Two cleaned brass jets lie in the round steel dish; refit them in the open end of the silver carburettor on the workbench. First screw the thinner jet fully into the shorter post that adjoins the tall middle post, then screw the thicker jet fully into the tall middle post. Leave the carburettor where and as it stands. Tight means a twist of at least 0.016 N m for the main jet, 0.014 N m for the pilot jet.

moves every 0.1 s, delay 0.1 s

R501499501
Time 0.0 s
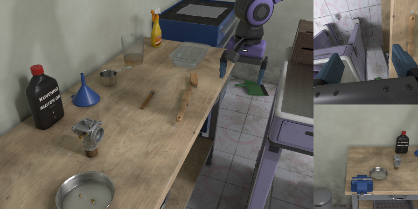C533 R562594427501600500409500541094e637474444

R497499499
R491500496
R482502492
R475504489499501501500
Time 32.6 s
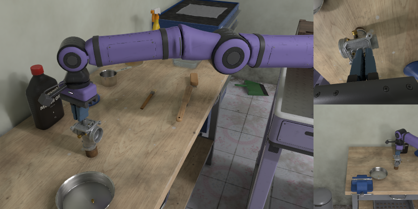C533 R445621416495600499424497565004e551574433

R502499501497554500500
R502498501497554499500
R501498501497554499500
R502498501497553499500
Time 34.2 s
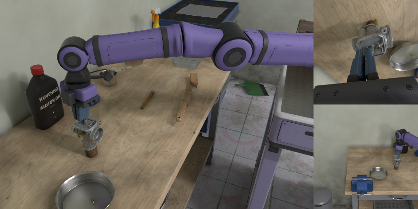C533 R445620416495600499572503431004e551570431

R502499500499527500500
R502499500499517500500
R502499501499508500500
hold
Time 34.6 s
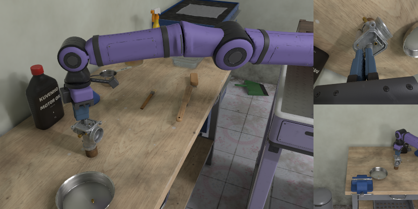C533 R445620416494600499549502413004e552569431

hold
R502499500500500500500
hold
R502499500500500500510
hold
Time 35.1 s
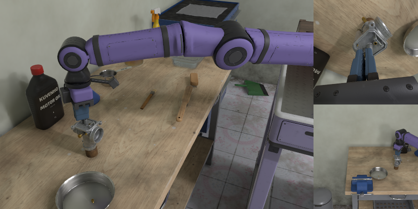C533 R445621416495600499549502413014e552569431

hold
hold
R502498501500499500500
R502497501500493500500
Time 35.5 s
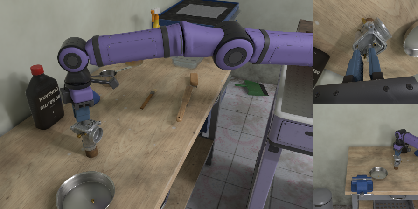C533 R446621416495600499549502413014e552570431

R501497501501485500500
R501497501502474501500
R502498501502464501500
R503496500502455501500
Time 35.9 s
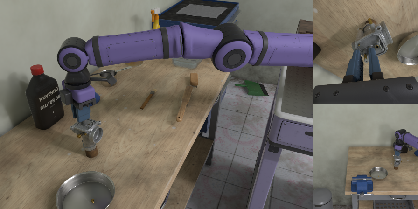C533 R445620416495600499583504444014e552570431

R502499501503450500500
R501498501503448501500
R501499501503448501500
R502497501503448501500
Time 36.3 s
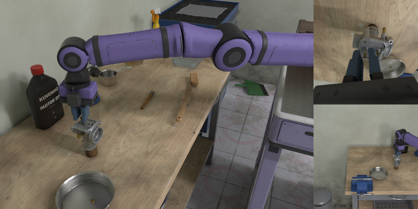C533 R445620416495600499598505519014e551571432

R502499501503447500500
R502498501503447501500
R503499500503448501500
R503496500503448501500
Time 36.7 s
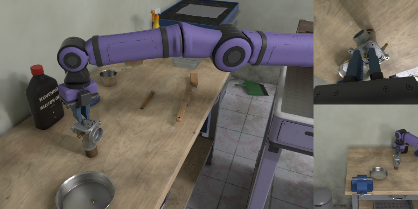C533 R445620416495600500563504577014e552569432

R502499500503448500500
R502499501503448500500
R502499500502448501500
R502497501502447501500
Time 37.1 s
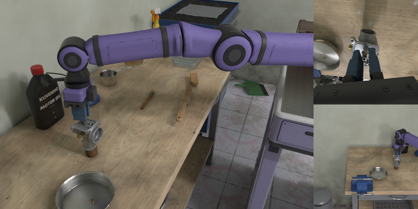C533 R445620416495600499490500599014e551570433

R502498501503447501500
R501499501503447501500
R502498500503447501500
R502499501503448501500
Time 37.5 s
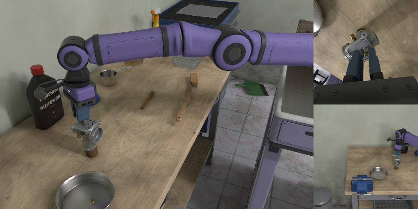C533 R445621416495600499421497562014e551571433

R502497501503448501500
R502499501503447501500
R502498500503448501500
R502498501503447501500
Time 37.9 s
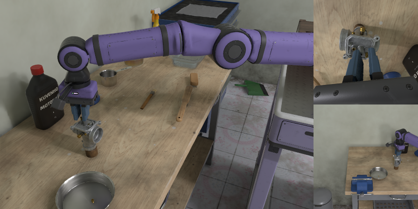C533 R445620416495600499401495488014e551570433

R502499500503447500500
R502498501503448501500
R502499500502448501500
R502497501502453501500
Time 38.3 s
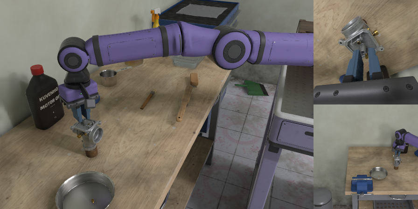C533 R446620416495600499438496421014e551571434

R501501500502458501500
R501498501502469501500
R502498501501480500500
R502499500500490500500
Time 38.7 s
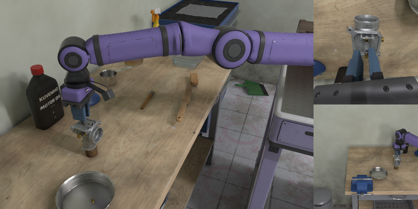C533 R445621416495600499484498401014e551573434

hold
hold
R502498501500500500540
R502498501500500500540
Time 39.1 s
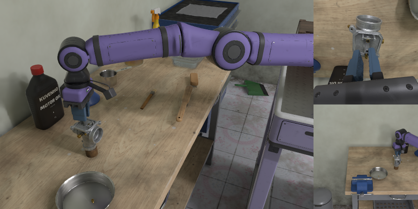C533 R445621416495600499485498401016e551573434

R502498500500500500540
R502498500500500500534
hold
hold
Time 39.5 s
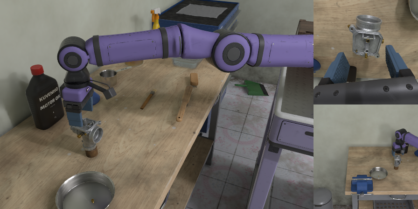C533 R445620416495600499485498401072e551574433

R503499500500501500500
R505499499500505500500
R507500498500509500500
R508504497500512499500
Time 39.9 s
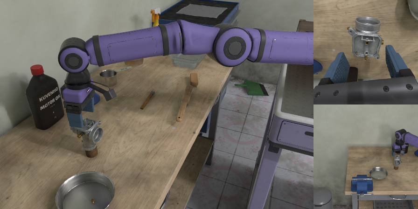C533 R447621415496600500478499402072e552567434

R507509497500513497500
R505510498500513497500
R503509500500512498500
R502505500500509499500
